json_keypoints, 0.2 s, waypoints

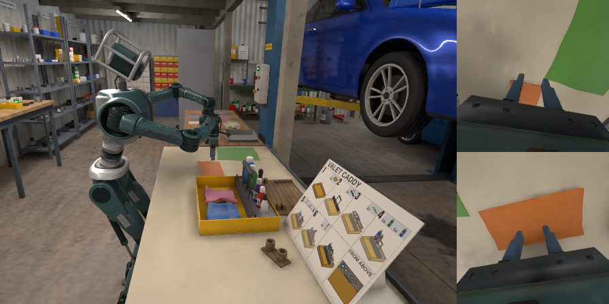R 476 -16 81, 0 -1 -100, 1 -100 0, 40. L 471 202 141, -1 0 -100, 100 0 -1, 36. Base. Camera 306 -1448 588, 17 93 -31, 99 -16 4
{"right": {"points": [476.4, -15.3, 201.4, 475.7, 14.2, 81.2, 476.2, -46.1, 81.5]}, "left": {"points": [472.4, 202.4, 261.2, 499.3, 202.0, 140.9, 443.0, 201.9, 141.5]}, "base": [0.0, 0.0, 0.000]}

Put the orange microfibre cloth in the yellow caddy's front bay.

{"right": {"points": [474.6, -15.9, 183.2, 474.3, 28.5, 62.9, 475.0, -61.8, 63.4]}, "left": {"points": [472.3, 202.6, 261.2, 499.2, 202.0, 140.9, 442.9, 202.0, 141.5]}, "base": [0.0, 0.2, 0.000]}
